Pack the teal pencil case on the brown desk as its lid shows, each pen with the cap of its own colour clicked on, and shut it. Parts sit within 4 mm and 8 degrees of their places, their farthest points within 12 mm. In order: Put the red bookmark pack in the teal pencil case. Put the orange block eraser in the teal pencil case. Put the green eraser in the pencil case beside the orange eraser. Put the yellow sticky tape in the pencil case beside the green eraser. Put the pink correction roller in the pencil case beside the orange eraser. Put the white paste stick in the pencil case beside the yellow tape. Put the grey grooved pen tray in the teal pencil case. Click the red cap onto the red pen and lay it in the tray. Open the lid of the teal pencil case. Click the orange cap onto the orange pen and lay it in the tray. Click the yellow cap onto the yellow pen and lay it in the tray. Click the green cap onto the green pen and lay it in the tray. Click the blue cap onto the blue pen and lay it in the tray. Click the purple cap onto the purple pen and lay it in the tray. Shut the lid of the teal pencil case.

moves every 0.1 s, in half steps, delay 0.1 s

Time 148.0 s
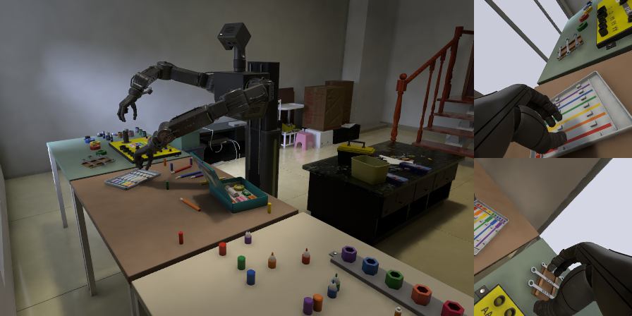C518 R368578634500600500432500426044t513511604i520567605m505568605r491534555l482533550e395525727 L403615568490600502599510486014t513474604i520448605m505448605r492466555l482467550e493534563

L504494539499422477500e422408578
L502498543498426489500e457472542
L500504552497424503500e482524507
L497506561492420515500e489558494
L495504565487418525500e479564503
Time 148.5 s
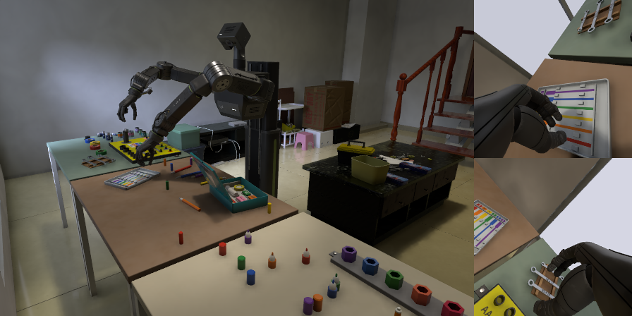C518 R368578634500600500432500426044t513511604i520567605m505568605r491534555l482533550e395525727 L403616578502600499591498541013t513474604i520448605m505448605r492466555l482467550e483526572

L495502568482420531500e458556525
L495500565481426530500
L497500558481432524500
L498498544486444517500
L501498531492458509500
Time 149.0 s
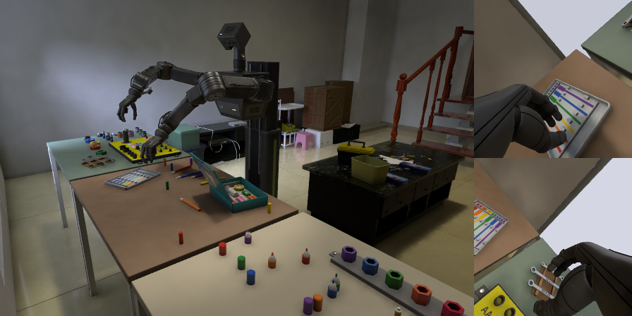C518 R368578635500600500432500426044t513511604i520567605m505568605r491534555l482533550e395525727 L402616589489598485560518578013t513474604i520448605m505448605r492466555l482467550e474535579

L502498517495474504500
L502498509
hold
hold
hold
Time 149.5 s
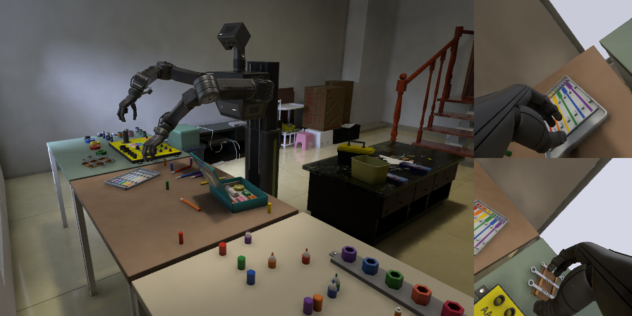C518 R368578635500600500432500426044t513511604i520567605m505568605r491534555l482533550e395525727 L401616591489598482551521584013t513474604i520448605m505448605r492466555l482467550e471537582

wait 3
L504500499
hold
hold
L504514499
L503530500
L503550500
L502560499e486538515
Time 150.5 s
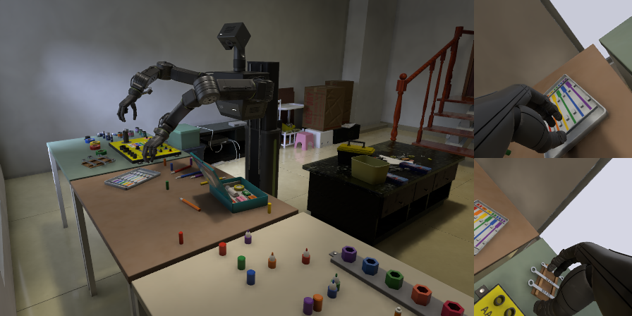C518 R368578635500600500432500426044t513511604i520567605m505568605r491534555l482533550e395525727 L402619591489598482551521584013t513474604i520448605m505448605r492466555l482467550e471540582

L502558499e490538513
L503546500
L503528500
hold
hold
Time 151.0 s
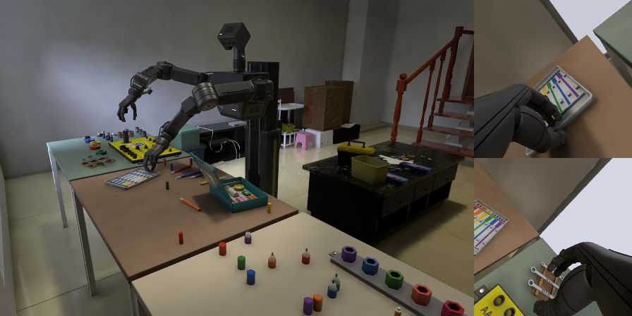C518 R368578635500600500432500426044t513511604i520567605m505568605r491534555l482533550e395525727 L402628591489598482551521584013t513474604i520448605m505448605r492466555l482467550e469545584

hold
hold
Lt500496500i500505500m500505500
hold
Lt500496500i500505500m500505500
Lt500496500i500505500m500506500
